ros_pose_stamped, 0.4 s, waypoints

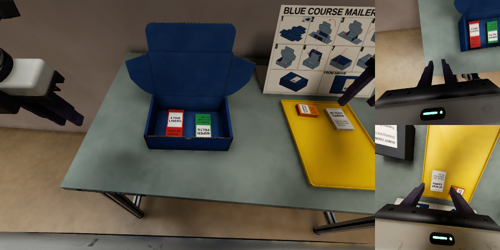R 541 -525 100, 0 1 -100, -1 100 1, 84. L 374 273 192, 26 0 -97, 0 -100 0, 28. Base. Head 2 54. Camera 143 2 496, 59 2 -81, 3 -100 0
right_pose: {position: {x: 0.5405, y: -0.5247, z: 0.0999}, orientation: {x: 0.006, y: -1.000, z: -0.003, w: 0.001}}
right_gripper: {position: 0.0838}
left_pose: {position: {x: 0.3740, y: 0.2733, z: 0.1921}, orientation: {x: 0.991, y: 0.002, z: 0.131, w: 0.000}}
left_gripper: {position: 0.0276}
base: {forward: 0.0000, left: 0.0000, turn_left: 0.000}
head: {pan: 0.028, tilt: 0.940}

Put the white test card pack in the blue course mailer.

right_pose: {position: {x: 0.5409, y: -0.5225, z: 0.0203}, orientation: {x: 0.008, y: -1.000, z: -0.002, w: 0.000}}
left_pose: {position: {x: 0.3743, y: 0.2730, z: 0.1918}, orientation: {x: 0.991, y: 0.002, z: 0.131, w: 0.000}}
head: {pan: 0.029, tilt: 0.937}
